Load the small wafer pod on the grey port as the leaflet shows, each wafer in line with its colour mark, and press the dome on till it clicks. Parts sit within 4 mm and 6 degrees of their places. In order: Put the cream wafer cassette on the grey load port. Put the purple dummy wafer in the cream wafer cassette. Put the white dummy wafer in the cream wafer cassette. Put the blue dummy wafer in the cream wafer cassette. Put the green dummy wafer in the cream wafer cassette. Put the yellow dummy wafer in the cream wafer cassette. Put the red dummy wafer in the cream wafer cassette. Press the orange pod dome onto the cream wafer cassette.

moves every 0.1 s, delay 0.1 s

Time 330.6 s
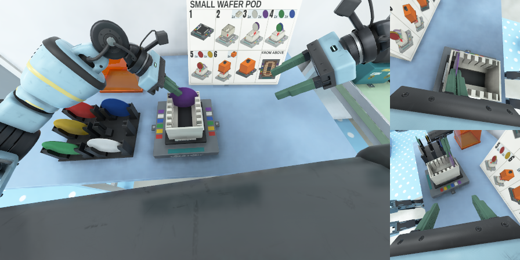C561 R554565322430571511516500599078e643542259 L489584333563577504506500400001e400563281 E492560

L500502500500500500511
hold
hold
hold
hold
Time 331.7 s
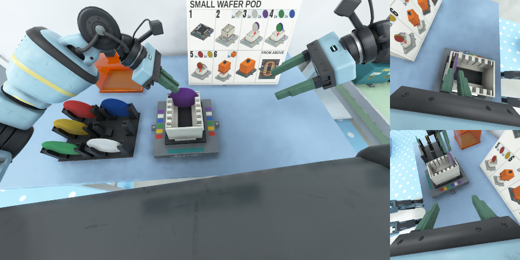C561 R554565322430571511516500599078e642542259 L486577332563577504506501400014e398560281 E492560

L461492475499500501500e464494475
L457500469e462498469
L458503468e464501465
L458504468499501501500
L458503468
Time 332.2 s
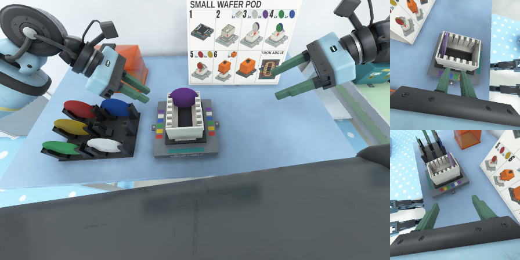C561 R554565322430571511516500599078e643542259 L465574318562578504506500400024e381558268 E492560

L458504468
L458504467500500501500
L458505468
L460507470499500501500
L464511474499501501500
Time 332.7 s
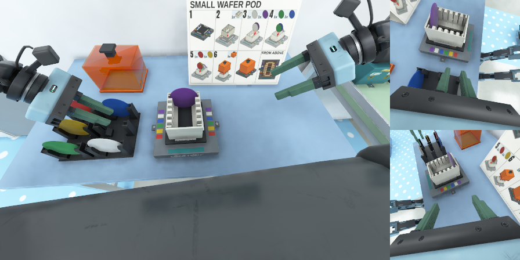C561 R554565322430571511516500599078e643542259 L442576301561579504506501400024e364556243 E492560

L470513478
L478512484
L486509490
L494505496
L498502499
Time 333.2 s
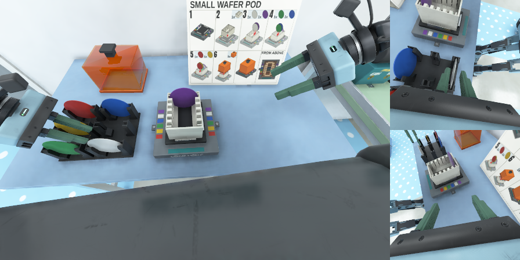C561 R554565322430571511516500599078e643542259 L430582292561579503505500400024e358550225 E492560

hold
hold
hold
L500506500500500501500
L500513499
L500518499
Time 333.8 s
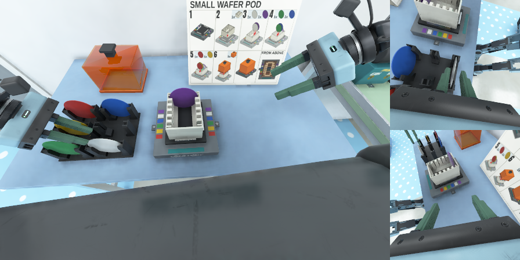C561 R554565322430571511516500599078e643542259 L430584292560580503505500400024e358550224 E492560

L500519500
L500517500
L500514500
L500508500
hold
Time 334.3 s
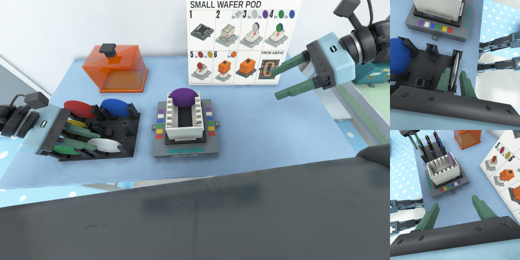C561 R554565322430571511516500599078e643542259 L430593292560580503505500400024e358552223 E492560

hold
L500500500500500500476
hold
hold
hold
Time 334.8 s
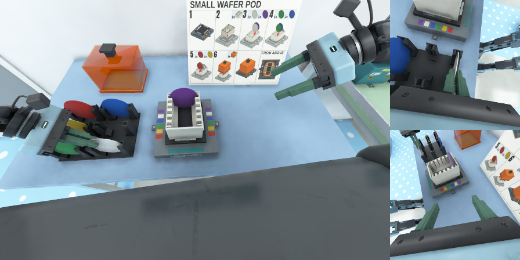C561 R554565322430571511516500599078e643542259 L430593292560580503505500400001e358552223 E492560

hold
hold
L500492500
L500483500
L500473500
L500464500e499490504
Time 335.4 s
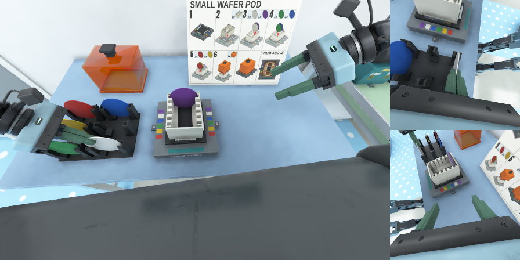C561 R554565322430571511516500599078e643542259 L430586292560580503505500400001e358551224 E492560

L500456500
L502453502
L511458512
L521467524
L529481533
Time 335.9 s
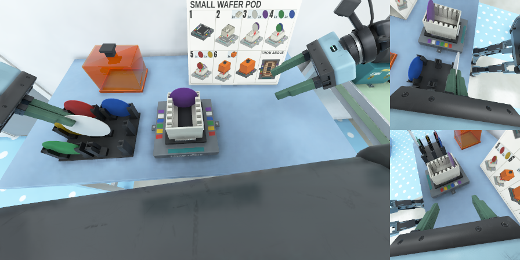C561 R554565322430571511516500599078e643542259 L433565295560580503505500400001e359548231 E492560

L534494537500499500500
L536500539e525504549
L535500539
L536500537
L539501534
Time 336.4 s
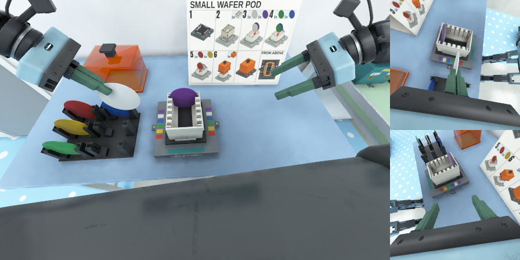C561 R554566322430571511516500599078e643542259 L451562315560580503505499400001e372552258 E492560

L543501529
L547502522
L550503513
L550504507
L543509503
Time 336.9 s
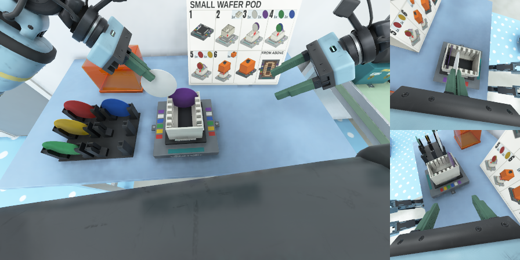C561 R554566322430571511516500599078e643542259 L476563327560580503505500400001e390552277 E492560

L534515502
L521517501
L511515501
L504508500
hold
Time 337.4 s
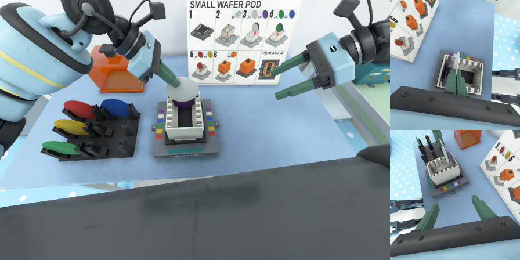C561 R554565322430571511516500599078e643542259 L489570327560580503506500400001e399555283 E492560

hold
hold
hold
L500506500
L500511500500501500500
L500515500
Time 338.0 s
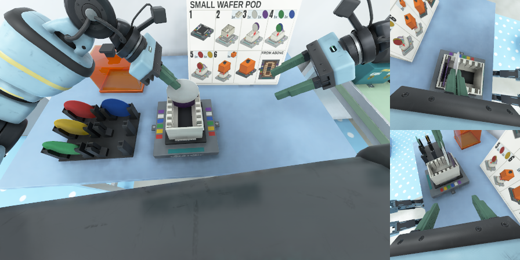C561 R554565322430571511516500599078e643542259 L489572327560580503506500400001e399556283 E492560

L500516501
L500517500
L499516500
L500514500
L500512500
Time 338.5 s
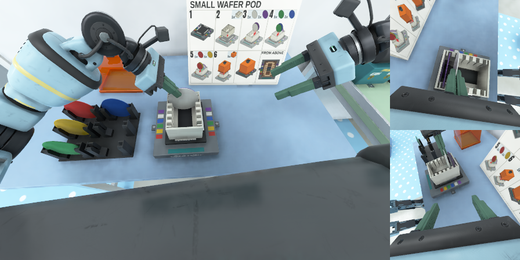C561 R554565322430571511516500599078e643542259 L489581327560580503505500400001e399560281 E492560

L500510500
L500508500
L500504500
hold
L500502500
hold
L500500500
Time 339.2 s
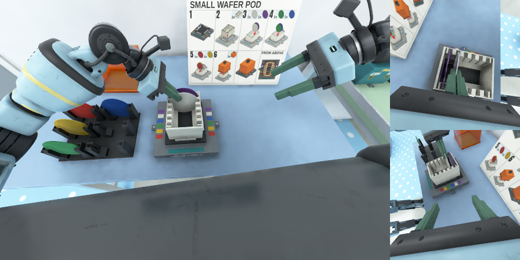C561 R554566322430571511516500599078e643542259 L489584327560580503505500400001e398563280 E492560

hold
hold
hold
L500500500500500500511
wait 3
L500493500
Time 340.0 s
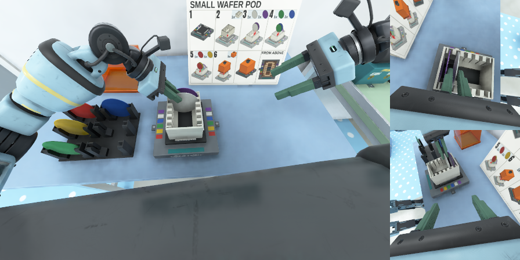C561 R554565322430571511516500599078e643542259 L489584327560580503505500400012e398563280 E492560

L498485500
L490477499
L479474499500500500512
L464481500500500499500
R500500500 L452494501
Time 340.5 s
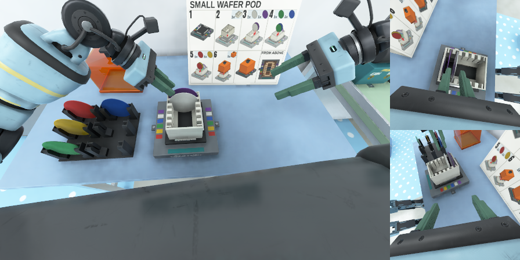C561 R554565322430571511516500599078e642542259 L483574327560580503505500400024e396559280 E492560

L447502502500500498500
L447504502500500497500
L448505501500500497500
L448505501500500498500
L448506502500500498500
